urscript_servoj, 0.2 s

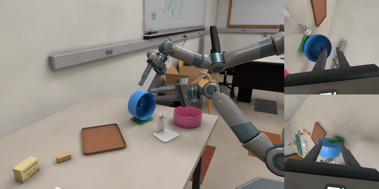R joints 65 2 -41 60 -119 74 64, 817 104 151, 28 63 -73, -34 -64 -68, 72. L joints 19 20 -16 120 -2 -55 138, 735 229 160, 98 -7 -18, 20 37 91, 36. Torso joints 679. Camera 493 1130 487, 30 -90 -33, -95 -31 -1
servoj([1.1401, 0.0298, -0.7087, 1.0450, -2.0740, 1.2933, 1.1248]) # right
rq_move(112) # right
servoj([0.3268, 0.3462, -0.2867, 2.0892, -0.0280, -0.9644, 2.4069]) # left
rq_move(184) # left
set_torso([0.679])

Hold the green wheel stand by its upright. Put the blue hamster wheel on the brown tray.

servoj([1.1442, -0.0508, -0.7246, 0.8726, -2.0859, 1.1968, 1.0417]) # right
servoj([0.3937, 0.3311, -0.3061, 1.9516, -0.0126, -0.8919, 2.3920]) # left
set_torso([0.680])
